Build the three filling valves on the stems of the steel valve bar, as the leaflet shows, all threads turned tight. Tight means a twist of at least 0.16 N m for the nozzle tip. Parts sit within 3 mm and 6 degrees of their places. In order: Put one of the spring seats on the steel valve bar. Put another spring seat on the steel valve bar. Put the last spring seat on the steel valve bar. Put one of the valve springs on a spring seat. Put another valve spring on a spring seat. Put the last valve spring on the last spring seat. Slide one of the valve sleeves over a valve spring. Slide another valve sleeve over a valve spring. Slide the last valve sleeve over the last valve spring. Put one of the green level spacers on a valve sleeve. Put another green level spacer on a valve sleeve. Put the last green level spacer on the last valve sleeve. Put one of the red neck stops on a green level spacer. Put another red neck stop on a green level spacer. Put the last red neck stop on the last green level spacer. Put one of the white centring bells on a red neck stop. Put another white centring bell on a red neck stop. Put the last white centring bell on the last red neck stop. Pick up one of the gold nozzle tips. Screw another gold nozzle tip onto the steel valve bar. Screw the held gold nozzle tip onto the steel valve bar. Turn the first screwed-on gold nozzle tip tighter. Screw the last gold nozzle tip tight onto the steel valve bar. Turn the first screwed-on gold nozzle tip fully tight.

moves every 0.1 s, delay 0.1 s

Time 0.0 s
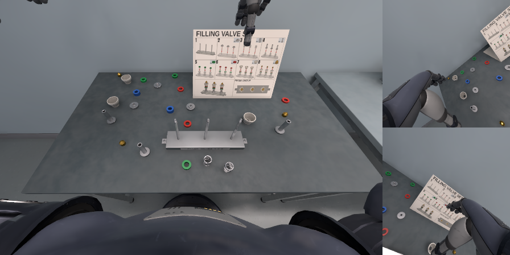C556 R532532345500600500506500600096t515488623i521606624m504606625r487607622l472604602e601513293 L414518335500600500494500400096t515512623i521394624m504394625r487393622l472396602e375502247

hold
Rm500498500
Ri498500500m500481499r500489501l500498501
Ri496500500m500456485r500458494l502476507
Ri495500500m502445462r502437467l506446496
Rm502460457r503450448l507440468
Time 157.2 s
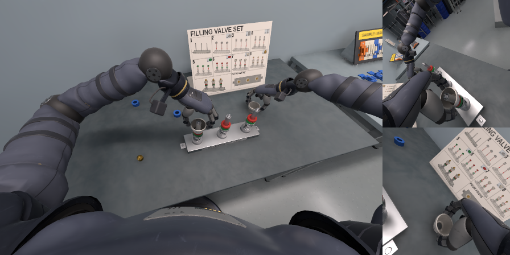C556 R576615360501600500440500580048t515517624i524580625m506579625r490540565l479539558e628546274 L505589314500600500400500506054t516488624i523419625m506419626r490457556l478458551e408570311

Ri500493500m500492499r500500497 Lr500501504l500501503
Rr500500497l501501498 Lr500502507l501502506
Rt500513498m500493499r500500497l501501498 Lr500500504l501501503
Lr500500503l500500503
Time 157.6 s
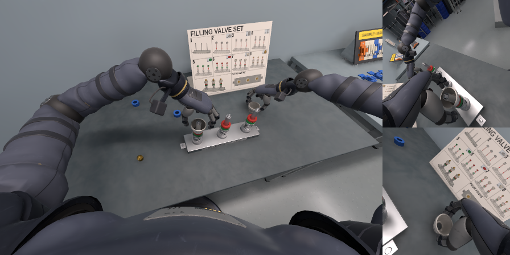C556 R576615360501600500440500580047t516516624i524579626m506579625r490540561l479540555e628546274 L505589314500600500400500506065t515493624i523413625m506413626r490459562l478460556e408570311

Rr500501497l500500498 Lr500500502l500500502
R499498500 Lr500500502l501501502
R499489499500499500500r500501498l500500498 Lr500500502l501501502
R498478496500497500500 L500498500r500500502
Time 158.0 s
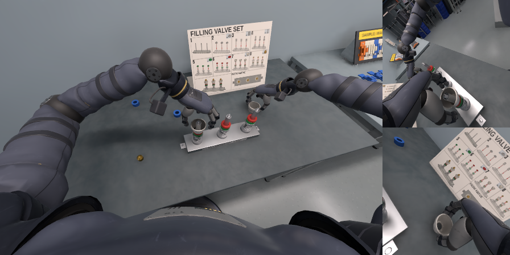C556 R576615359501600500440500580047t515517624i524579626m506579625r490541558l479540553e628546274 L505589314500600500400500506065t515493624i523413625m506413625r490459564l479461559e408570311

R495467491500495500500r499501498l500501498 L499488499500498500500r500501501
R492459486500494500500e504486490 L498476500500496500500
R491455483500493500500 L493466504500492500500
R490454483499493500500r500502499l500501500 L485462510500490500500
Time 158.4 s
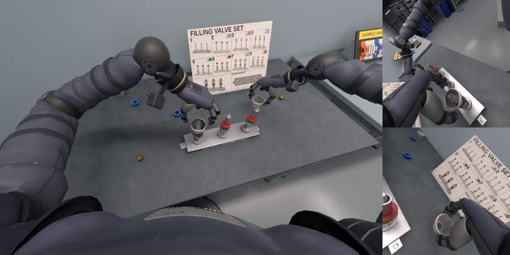C556 R574599355501600501434500575047t515517624i524579626m506579625r490542556l478541551e629541270 L505582314500600500400500501065t515493624i523413625m506413625r490460566l479461559e408567312

R489456482499493500500 L473475519500489500500
R488458480499493500500 L464493527500489500500e468494483
R485461476499492500500 L459506529500490500500
R483466471500491500500 L459512529500491500500
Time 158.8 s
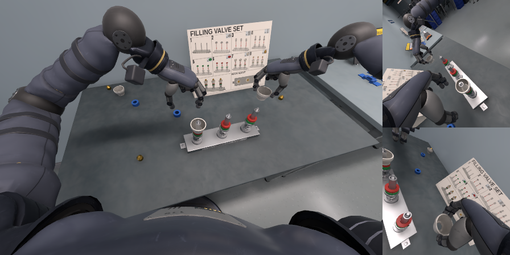C556 R569581347501600500426500567047t515517624i524579626m506579625r490543556l478542551e631537266 L492574323500600500401501485065t515493624i523413625m506413625r490460566l479461559e400561309

R481478465500491500500 L460515529500492500500
R480488463499492501500 L461514529500492500500
R483498469499494501500e503499490 L460514529500492500500
R488503479499496500500 L460514530500491501500
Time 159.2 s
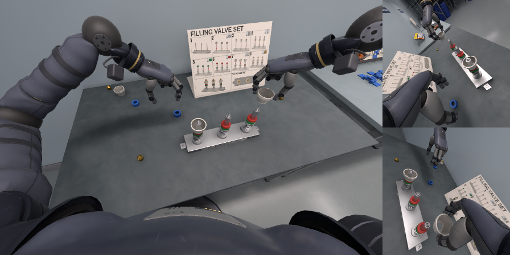C556 R561572332501600500418500557047t515517624i524579626m506579625r490543556l478542551e633536261 L475580336501600500404501472065t515493624i523413625m506413625r490460566l479461559e388564299

R494503490 L460515530500491501500
R498501497 L460515530500492500500
L460515529500492500500
L460514529501491500500
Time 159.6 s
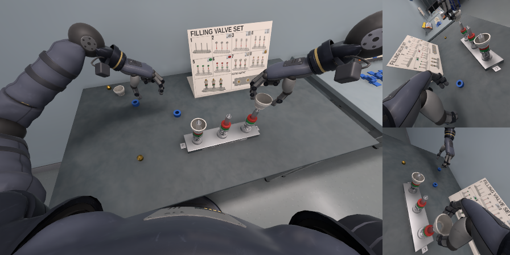C556 R558573328501600500417501556047t515517624i524579626m506579625r490543556l478542551e633535259 L457586349501600500408501461065t515493624i523413625m506413625r490460566l479461559e381565291

L460513529501491500500
L460514529500492501500e495498494
L461514529500492501500
L461514529500491500500
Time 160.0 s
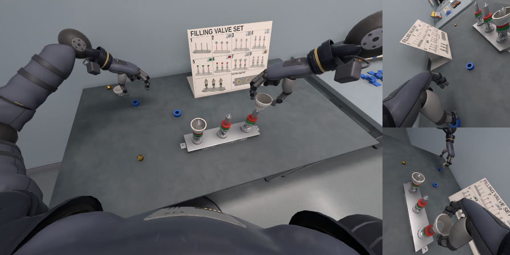C556 R558573328501600500417501556047t515517624i524579626m506579625r490543556l478542551e633535259 L440593362501600500414500449065t515493624i523413625m506413625r490460566l479461559e378565287

L460515529501491500500
L460515529501492501500
L460515529500492501500
Rt502513498i499493499 L461515529500491500500
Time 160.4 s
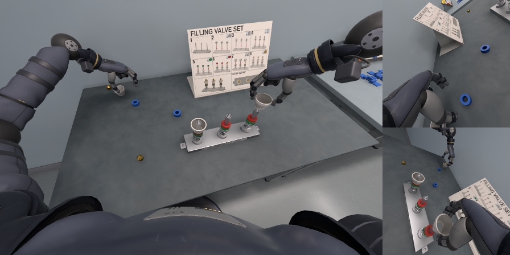C556 R558573328501600500417501556047t515517624i524579626m506579625r490543556l478542551e633535259 L420600376501600500422500437065t515493624i523413625m506413625r490460566l479461559e380567289

L462515529501491500500
L463515527501492501500
L470512522501494501500
L479508516500496501500
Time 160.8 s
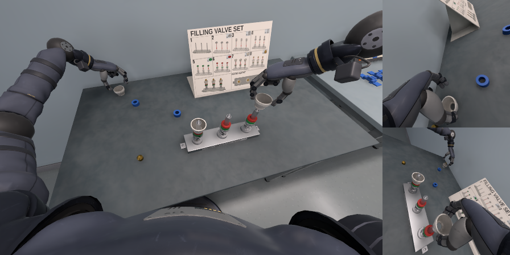C556 R558573328501600500417501556047t516516624i524579626m506578625r490543556l478542551e633535259 L404606387501600500430501429065t515493624i523413625m506413625r490460566l479461559e384567294

L490504508500498501500
hold
hold
Rt500513498i499494499
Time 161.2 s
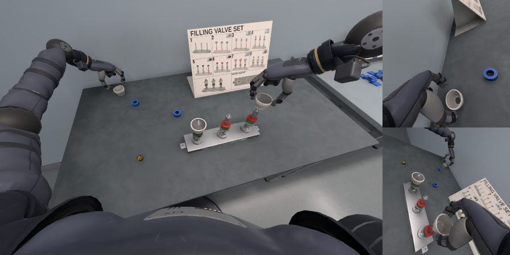C556 R558573328501600500417501556047t516516624i524579626m506578625r490543556l478542551e633535259 L401607389500600500431500427065t515493624i523413625m506413625r490460566l479461559e386567296

R500501500 L500501500
R501505500500499501500 L500508501
R502509500 L500516501t500498500
R502513500 L500518500t500494500i500502500m500503499r500500499
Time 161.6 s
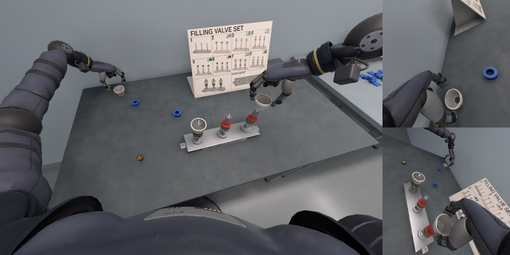C556 R559574328500600500416500555047t516516624i524579625m506578625r490543556l478542551e633536259 L401610389500600500431500427065t515493624i523413625m506413625r490460566l479461559e386568296

R501516500 L500516500t500496500i500503500m500503500r500500501
R500520500501501500500 L500510500t499495500i500511500m500511500
R500525499 Lt499495500m500505500r500500501
R500523499 Li500505500m500505500
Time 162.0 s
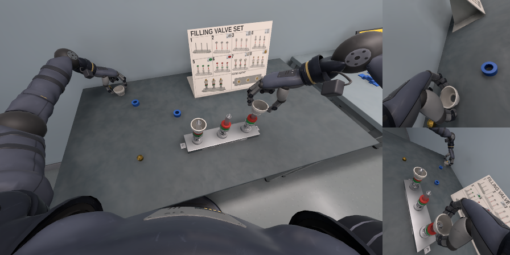C556 R559582328500600500417500555047t516516624i524579625m506578625r490543556l478542551e634538258 L401615390500600500431500427052t515488624i523421626m506420625r490460566l479461559e387570296

R500519500t499510499i499495500m500495499 Lt501500500m500501500
R500511500t500503500i500498500m500498500 Lt501495500i500503500m500503500r500500499
Rt500499500i500501500m500501500 Lt501490499i500506499m500505499r500500497l500500498
Rt501498500i500502500m500502500 Lt501487499i500507499m500506499l501500497
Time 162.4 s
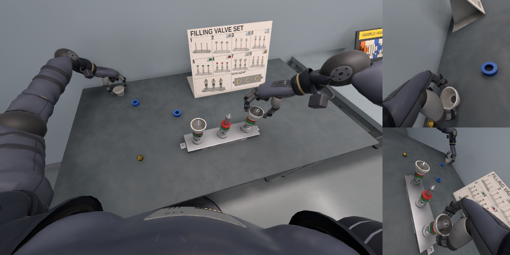C556 R559589328500600500417500556049t516515624i524579625m506579626r490543556l478542551e634541258 L401615390500600500431500427049t515487624i524422626m506423625r490460566l479461559e387570296

Rt500497500i500504500m500504500 Lr500500497
Rt500496500i500504500m500504500 Lt501486499i499508499m500507499r500500497l501499497
Rt500493500i500506500m500507500r500498504l501498502 Lt500486498r500500497
Rt499494500m500505500l500499503 Lr500500497l500500498
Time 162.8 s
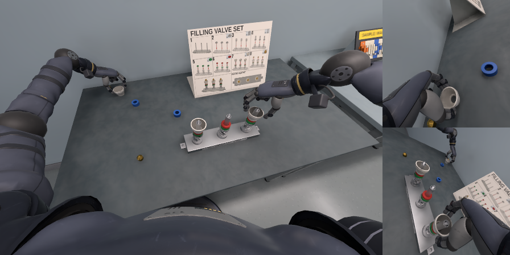C556 R559589328500600501417500556059t516510624i524585625m506584626r490543556l478541552e634541258 L401615390500600500431500427047t515486625i524423625m506424625r490460561l479460555e387570296

R500500500r500498507l501498506 Lr500500497l500500498
Rr500500504
Rr500500502l500500503 Lt501486498r500499497l500499498
Rr500500502l500500502
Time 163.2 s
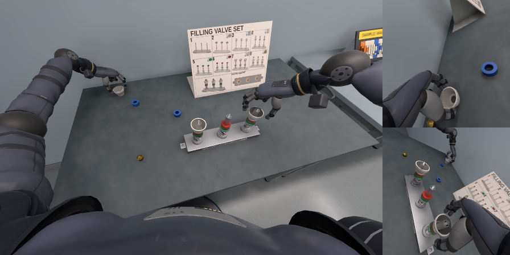C556 R559589328500600501417500556066t515507624i524587625m506587626r490541563l479539557e634541258 L401615390500600500431500427047t515486624i524423625m506424625r490460559l479460553e387570296

L501498499
Rr500500502 L504491497500501500500r499499499l500499499e495494497
R500498500r500500502l501500501 L510483494500504500500
R501489500500501500500e499494500 L523480487501506500500
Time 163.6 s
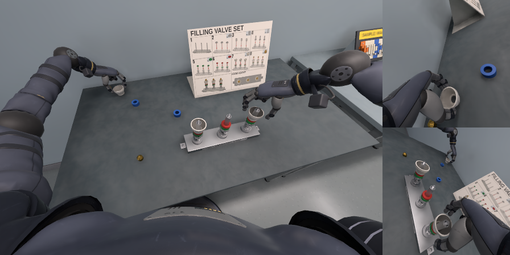C556 R559589328500600500417500556066t515506624i524587625m506587626r490541565l478539559e634540258 L403613389500600500430500428047t515486624i524423625m506424625r490459557l479459552e386569295

R503480501500503500500t500504500i500496500m500496500r500499501l500500501 L536482481500507500500t502486498r500498499
R511478509500506500500t500512500i500488500m500488500 L542484477500508500500
R520484518500508500500m500488500 L543483477500509500500
R529497525500508500500t500511500i500489500m500489500 L543483478499508499500
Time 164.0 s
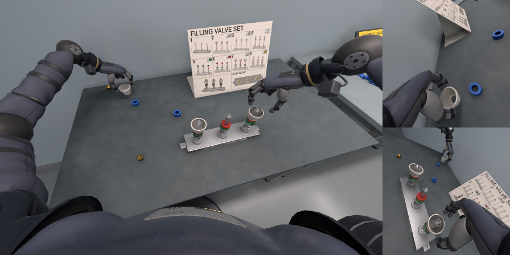C556 R562581331500600501421500561051t515513625i524579626m506579626r490540566l478539560e634538258 L418605381500600501423500437047t516486624i524423625m506424625r490457556l478459551e382568292

R534509529500508500500t500503500 L544484478499508499500
R536514531500508500500t500503500 L544484477499508500500
R536515531500507500500t500499500 L543483477500508500500e502496504
R535514531500507500500t500504499i499497499m500497499r500500499l500500499 L542483478500508499500e504494507
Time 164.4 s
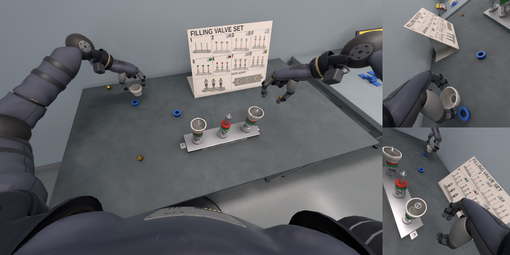C556 R577585343499600500428500570037t515520625i524571626m506572626r490540566l478539560e634540259 L437598371499600500416500446047t516486624i524423625m506424625r490457556l478459551e382568291

R535514531501507500500t500502500i499500500m500500499r500500501l501500500 L542483478500509499500
R535515530501507499500i500501500r500500501e496501511 L543484477499509500500
R535517530500508499500m500501500e494500515 L543484477499508500500
R535518530500508500500 L543483478500508499500
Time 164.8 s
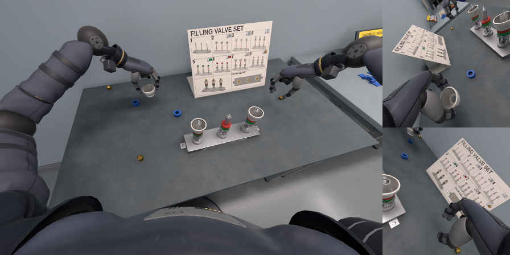C556 R592592357500600500436500577034t515522624i523571625m506571625r490540566l479539560e633541263 L456591361500600500409500458047t516486624i524423625m506424625r490457556l478459551e384566294

R534520529501508500500 L542483478500508499500
R533521529501507499500 L543483478500508500500
R532523528501507499500 L543484477499508500500
R531525527500508500500 L543484477499508500500
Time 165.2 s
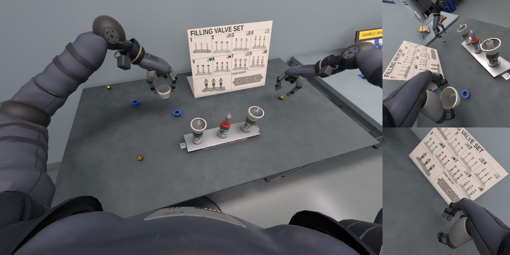C556 R607600370500600500445500584034t515522625i524572625m506571625r490540567l479539560e629543272 L475583351500600501405500469047t516486624i524423625m506424625r490457556l478459551e391565301

R529526525500507500500 L543485477500508500500t500486498
R522522520501506499500 L544487477500508499500
R515516513501504499500 L544488477500509499500e529492518
R507508506 L544490476500509500500
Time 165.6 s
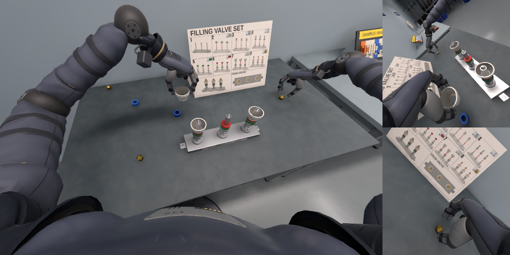C556 R618611379499600500454500589034t515522625i524572625m506571625r490540567l479539560e623549281 L494577341500600500402500481047t515486624i524423625m506424625r490457556l478459551e402563310

R502502502 L544491476500508500500
L544493476500508500500
L544495476500508499500
L545497476500508499500
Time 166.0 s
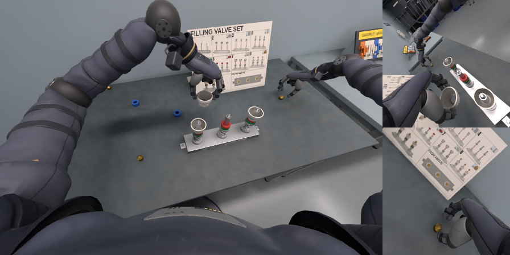C556 R619612381500600500454500589034t515522625i524572625m506571625r490540567l479539560e622551283 L516574330500600501400500495047t515486624i524423625m506424626r490457556l478459551e421560318

L543498477500508500500
L534499482500506500500
L524500487500504499500
L512500493500502499500
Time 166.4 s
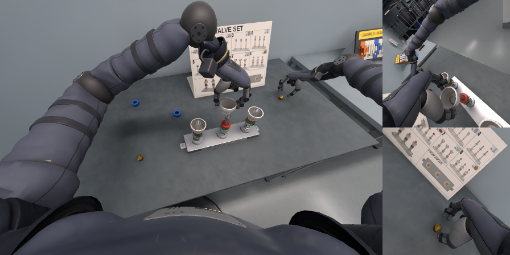C556 R619612381500600500454500589034t515522625i524572625m506571625r490540567l479539560e621551283 L530573322500600500400500504047t515486624i524423625m506424626r490457556l478459551e433559321

hold
hold
hold
L501504500
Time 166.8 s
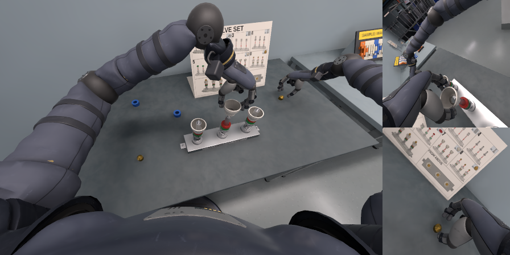C556 R619612380500600500454500589034t515522625i524572625m506571625r490540567l479539560e622551283 L532574321500600500400500505047t515486624i524423625m506424626r490457556l478459551e436559321

L501510500
L500514500
L499516501
L500520500
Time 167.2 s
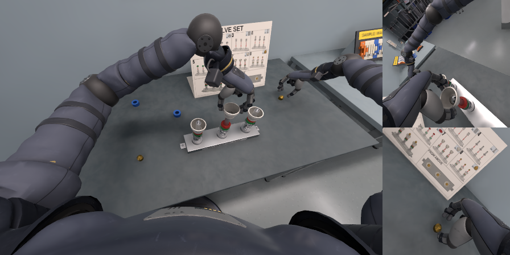C556 R619612381500600500454500589034t515522625i524572625m506571625r490540567l479539560e622551283 L532578321500600500400500505047t515486624i524423625m506424626r490457556l478459551e436561321

L500524500
L500523500e495509498
L500517500t501490499i499506499m500505498e496507498
L499509499t500497500i500502500m500502500
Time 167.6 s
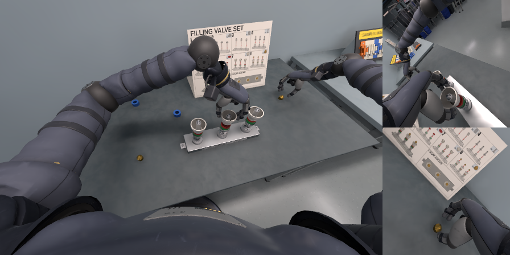C556 R619612380500600500454500589034t515522625i524572625m506571625r490540567l479539560e622551283 L532588321500600500400500505047t515486624i524423625m506424625r490457556l478459551e434567320

L500503499t500501500i500499500m500499500
Lt500502500i500498500m500498500
L500500500t500503500i500496500m500496500
Lt500504500i500496500m500496500
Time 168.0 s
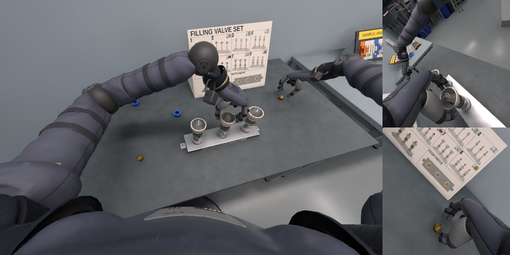C556 R619612381500600500454500589034t515522625i524572625m506571625r490540567l479539560e622551283 L532589321500600500400500505051t515488624i524422626m506422625r490457556l478459551e434568320

Lt500506500i500492500m500491500r500502503l500500503
Lt500504500r500502506l500501503
Lr500501504l501502506
Lr500500502
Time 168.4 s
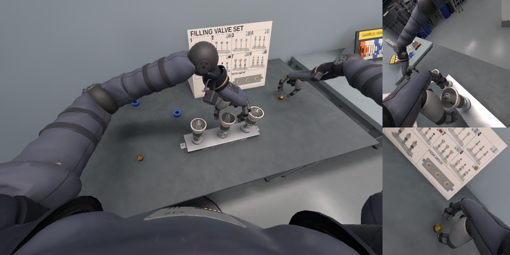C556 R619612381500600500454500589034t515522625i524572625m506571625r490540567l479539560e622551283 L532589321500600500400500505065t515494624i524413626m506413625r490459561l478460555e434568319

Lr500500502l500500503
Ll500500502
Lr500500502l500500502
Lr500500502
Lr500500502
L500498500r500500502
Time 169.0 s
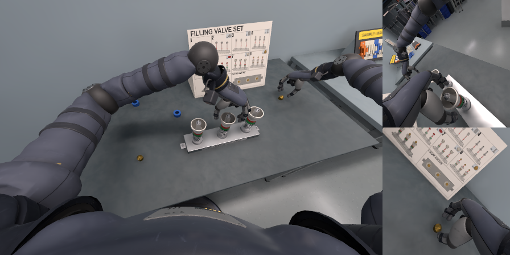C556 R619612381500600500454500589034t515522625i524572625m506571625r490540567l479539560e622551283 L532589321500600500400500505066t515494624i524413626m506413625r490459564l478461559e433568319

L500489500500501501500
L499477500500502501500t500496500i500504500m500504500r500501501
L494465498500503500500t500488500i500512500m500512500
L487460496500504500500m500512500
